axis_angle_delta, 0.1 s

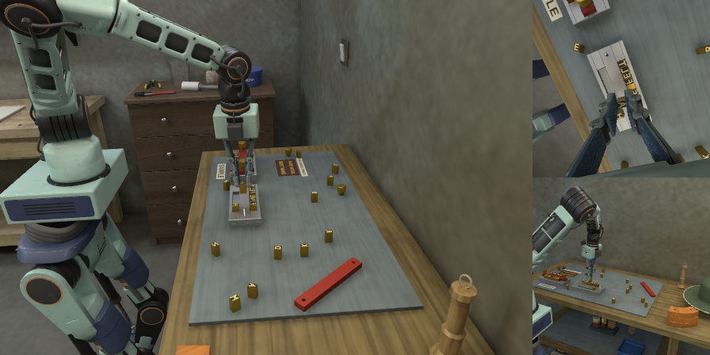R 446 -73 101, 3 14 -99, 99 -11 1, 15. Base. Camera 460 -929 517, 5 90 -44, 100 -7 -3

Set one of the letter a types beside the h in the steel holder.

position: -1.9 -1.7 -0.6; rotation: 0.05 0.10 0.99 6.5; gripper: 0.9
base: 0.0 0.0 0.0
